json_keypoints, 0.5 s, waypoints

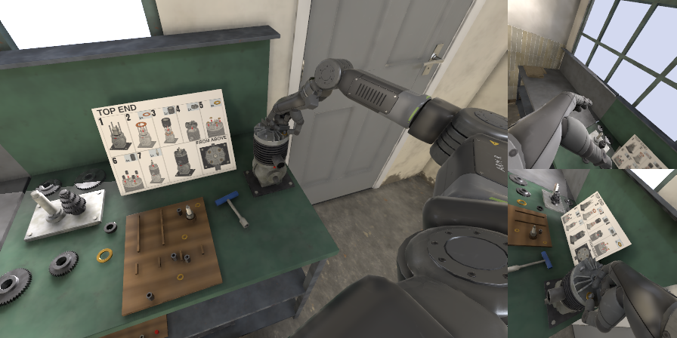R 500 -448 1031, 0 0 -100, 87 49 0, 12, tips 17 27 107, 18 65 108, 6 44 66, -10 42 59, -22 41 53. L 281 351 1432, 71 -55 -43, -63 -78 -3, 96, tips 15 12 123, 21 -106 124, 4 -106 125, -13 -107 122, -28 -104 102. Base. Head -34 45. Camera 57 -45 1473, 58 -39 -71, -55 -83 0
{"right": {"points": [500.4, -448.2, 1151.1, 486.2, -456.4, 1031.1, 514.1, -440.5, 1031.0], "thumb": [17.3, 27.3, 106.9], "index": [17.6, 64.9, 108.5], "middle": [6.4, 43.9, 66.1], "ring": [-9.7, 42.0, 58.7], "little": [-21.9, 41.2, 53.1]}, "left": {"points": [195.3, 417.0, 1484.2, 244.4, 305.5, 1430.1, 317.0, 396.0, 1433.9], "thumb": [15.0, 12.0, 123.1], "index": [21.1, -105.7, 124.2], "middle": [4.0, -106.2, 125.3], "ring": [-12.6, -106.9, 121.5], "little": [-28.2, -104.4, 102.2]}, "base": [0.0, 0.0, 0.000], "head": [-0.587, 0.791]}

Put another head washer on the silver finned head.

{"right": {"points": [500.1, -448.7, 1172.0, 485.0, -457.5, 1052.1, 514.7, -440.6, 1052.0], "thumb": [17.3, 26.7, 105.9], "index": [17.7, 67.3, 107.5], "middle": [6.4, 43.5, 73.4], "ring": [-9.7, 41.5, 64.4], "little": [-20.6, 38.8, 58.5]}, "left": {"points": [195.6, 416.4, 1484.3, 244.8, 305.0, 1430.2, 317.2, 395.5, 1433.9]}, "base": [-0.1, 0.1, 0.000], "head": [-0.586, 0.791]}
